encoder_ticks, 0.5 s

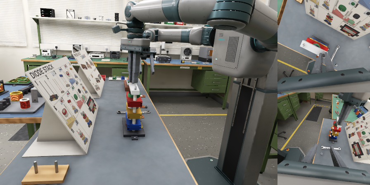R joints 91 56 -95 121 -71 41 -29, 534 -94 196, 8 74 -66, 99 -11 0, 56. L joints 98 26 -93 89 -83 90 92, 654 109 198, 0 0 -100, 48 -88 0, 12. Torso joints 682. Camera 819 830 365, -25 -93 -29, -97 24 5
3079,2684,963,3425,1238,2511,1718,56,3167,2339,986,3062,1104,3075,3093,12,682

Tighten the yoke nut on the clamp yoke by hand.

3079,2684,963,3426,1238,2511,1718,56,3154,2337,1007,3061,1092,3095,2310,0,682
